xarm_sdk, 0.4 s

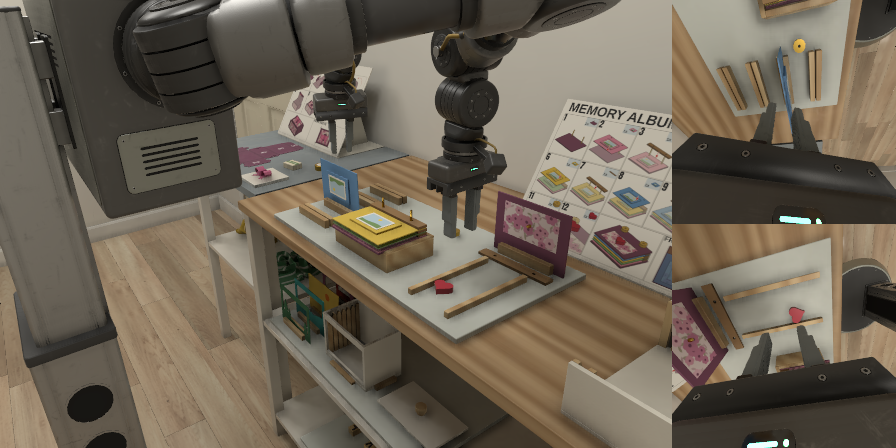R 478 -237 133, 0 0 -100, -100 0 0, 36. L 506 163 179, 6 13 -99, -92 39 0, 23. Base. Camera -115 -812 512, 47 78 -41, 84 -54 -5
right.set_servo_cartesian([478.4, -237.0, 132.7, -180.0, 0.0, -90.3])
right.set_gripper_position(280)
left.set_servo_cartesian([506.1, 163.0, 178.7, -179.8, 8.2, -113.0])
left.set_gripper_position(177)
base.move(0.0, 0.0, 0.0)

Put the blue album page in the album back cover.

right.set_servo_cartesian([478.6, -237.1, 132.9, -180.0, 0.0, -90.3])
left.set_servo_cartesian([505.1, 181.0, 162.3, -178.2, 8.1, -89.9])
base.move(0.0, 0.1, 0.0)
